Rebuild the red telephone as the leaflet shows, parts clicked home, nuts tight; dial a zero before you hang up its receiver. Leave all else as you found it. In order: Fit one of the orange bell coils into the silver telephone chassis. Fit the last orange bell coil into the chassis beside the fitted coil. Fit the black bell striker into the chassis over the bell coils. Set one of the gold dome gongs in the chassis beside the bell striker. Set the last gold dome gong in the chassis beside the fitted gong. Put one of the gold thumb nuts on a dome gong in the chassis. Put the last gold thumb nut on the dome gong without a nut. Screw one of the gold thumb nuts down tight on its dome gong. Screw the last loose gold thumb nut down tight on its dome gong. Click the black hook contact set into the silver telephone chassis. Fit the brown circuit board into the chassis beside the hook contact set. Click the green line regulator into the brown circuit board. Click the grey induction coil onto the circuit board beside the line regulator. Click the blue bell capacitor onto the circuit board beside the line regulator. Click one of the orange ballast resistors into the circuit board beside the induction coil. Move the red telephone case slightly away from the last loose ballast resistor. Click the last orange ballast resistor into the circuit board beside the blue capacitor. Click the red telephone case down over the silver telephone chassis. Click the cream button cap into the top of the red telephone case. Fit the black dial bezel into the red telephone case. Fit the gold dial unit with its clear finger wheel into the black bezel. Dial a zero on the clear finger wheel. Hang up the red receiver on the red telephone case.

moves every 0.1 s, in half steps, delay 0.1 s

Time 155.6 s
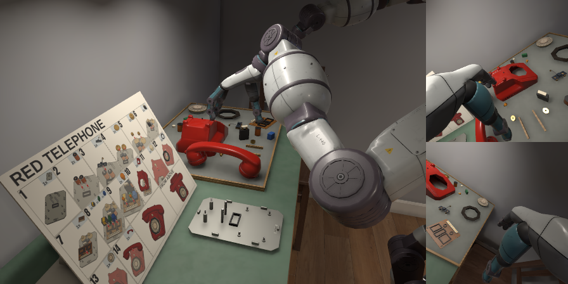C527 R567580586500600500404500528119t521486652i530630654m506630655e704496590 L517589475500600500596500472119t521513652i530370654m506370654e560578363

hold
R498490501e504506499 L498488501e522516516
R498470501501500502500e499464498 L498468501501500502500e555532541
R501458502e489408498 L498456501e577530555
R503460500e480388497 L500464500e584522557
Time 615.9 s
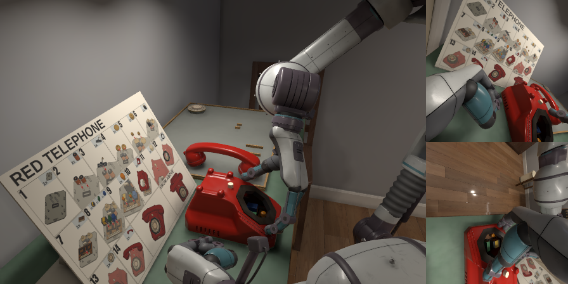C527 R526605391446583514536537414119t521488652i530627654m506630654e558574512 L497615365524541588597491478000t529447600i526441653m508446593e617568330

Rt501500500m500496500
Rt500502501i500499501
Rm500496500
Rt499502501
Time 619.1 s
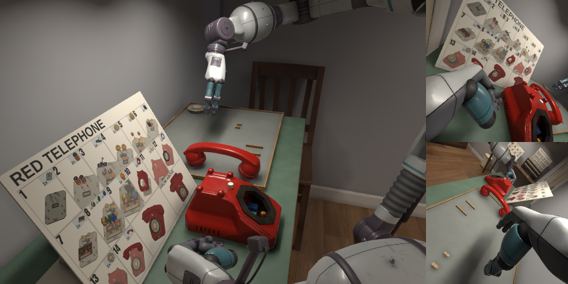C527 R497593523490599508485507401101t521497653i530619655m506619655e595515605 L497615365523541588597491478000t529447600i526441653m508446593e618568330

R460508624491518492500
R461510623491518494500
R461512623491518494500
R463516622494514495500
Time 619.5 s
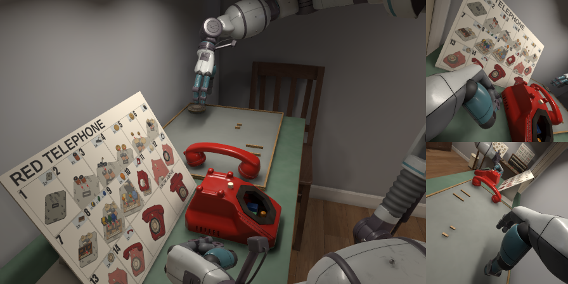C527 R489594550496600501472500404101t521497653i530619655m506619655e597509607 L497615365523541588597491478000t529447600i526441653m508446593e617568330

R464528616496510495500
R466538606498508497500
R475548578
R484548549
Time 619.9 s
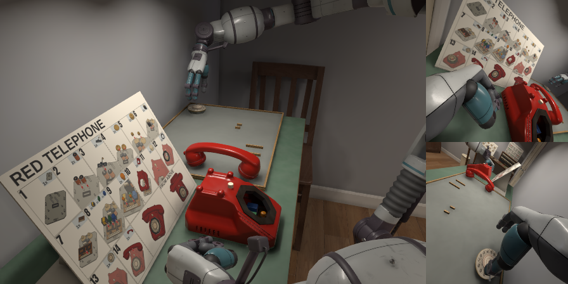C527 R483602572499600497466497406101t521497653i530619655m506619655e596522604 L497615365524541588597491478000t529447600i526441653m508446593e618568330

R492540523
R497530510503500500500
R498518501
R500512500
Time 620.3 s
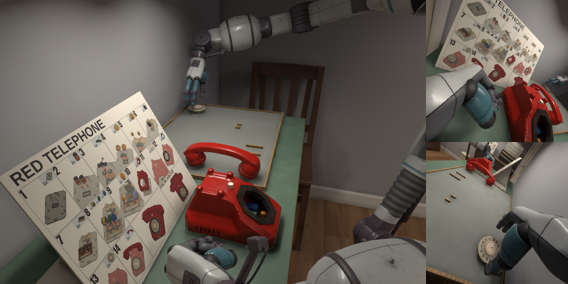C527 R482609575499600497466497406101t521497653i530619655m506619655e594528601 L497615365524541588597491478000t529447600i526441653m508446593e617568330

hold
hold
hold
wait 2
R500514500500496500500
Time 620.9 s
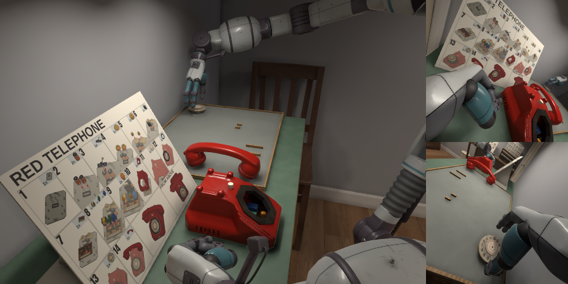C527 R482609576499600498466498406101t521497653i530619655m506619655e595528601 L497615365524541588597491478000t529447600i526441653m508446593e617568330

R500526500500494500500
R500532500502494499500
R500528500
R500522500500498500500
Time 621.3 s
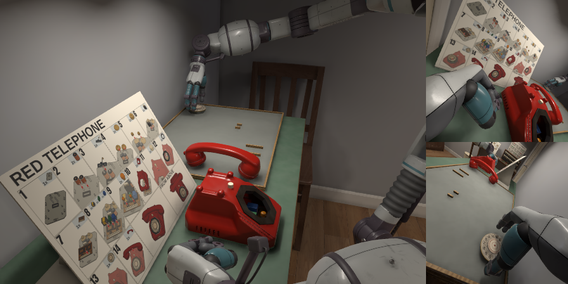C527 R482614576499600498470498405101t521497653i530619655m506619655e593533598 L497615365524541588597491478000t529447600i526441653m508446593e617568330

R500516500
R499508498
hold
hold
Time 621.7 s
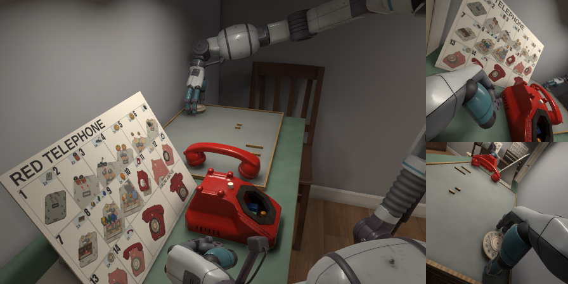C527 R481617575499600498470498405101t521497653i530619655m506619655e592535597 L497615365524541588597491478000t529447600i526441653m508446593e617568330

Rt500502500m500499500
Rt500505500i500497500m500496500
Rt500505500
Rt500505500i500497500m500495500
Rt500505500i500497500m500495500
